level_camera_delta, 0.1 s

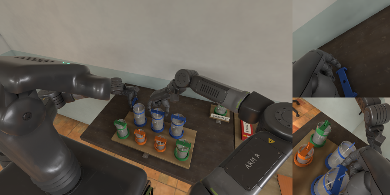R 26 518 461, -3 100 -8, -92 0 39, 42, tips 15 8 124, 15 87 125, 6 44 65, -10 42 58, -22 41 52. L -117 634 666, 8 100 -2, -28 0 -96, 52, tips 15 0 125, 15 -92 125, 6 -43 74, -10 -40 66, -22 -39 59. Base. Camera 652, -4 68 74, 100 6 0

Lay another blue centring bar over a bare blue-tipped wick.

R500500500500500500501t500499500i500501500m500500500r500500500l501500501 L500501500500500500494t500496500i500504500m500500499r500500500l500500500 B500500500
